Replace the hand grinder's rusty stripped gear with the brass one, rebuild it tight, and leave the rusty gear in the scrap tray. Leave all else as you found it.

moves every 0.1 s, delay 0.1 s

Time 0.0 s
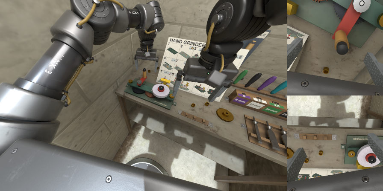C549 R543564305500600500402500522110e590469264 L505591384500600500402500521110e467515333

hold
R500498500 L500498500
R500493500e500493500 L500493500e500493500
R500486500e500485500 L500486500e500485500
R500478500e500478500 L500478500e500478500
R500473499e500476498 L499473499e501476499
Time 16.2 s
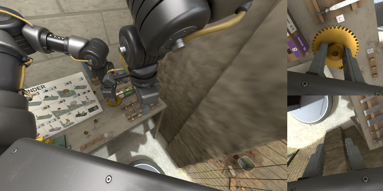C549 R500574299500600500473500596036e558478282 L458613341499600499499499400028e403521333

R500500499500531500500 L525457515501503500500e526463492
R500500499500524500500 L519467512e520473493
R500500500500516500500 L513478508500501500500e512485496
R500500500500508500500 L506490504e506493498
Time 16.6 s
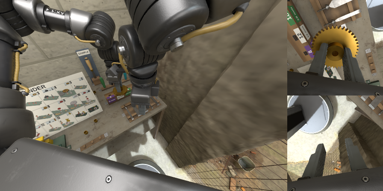C549 R500574299500600500515500599036e559479284 L468596347499600500495500400028e412507330

L501495501
hold
hold
hold
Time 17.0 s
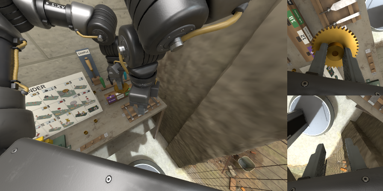C549 R500574299500600500522500598036e559479284 L470594348499600500495500400028e414506330

hold
hold
R500499499
hold
hold
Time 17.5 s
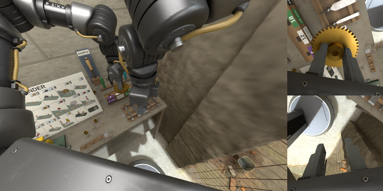C549 R500573299500600500521500598036e559479284 L470594348499600500495500400028e414506330

R501500499
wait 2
B502500504
B506500516
B512500534
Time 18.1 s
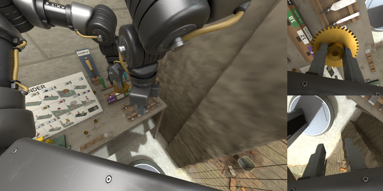C549 R500573299500600500521500598036e559479284 L470594348499600500495500400028e414506330

R499500501 L499499501 B518501553
B523502569
L497500502 B526502579
R497500500 L497499500 B527503582
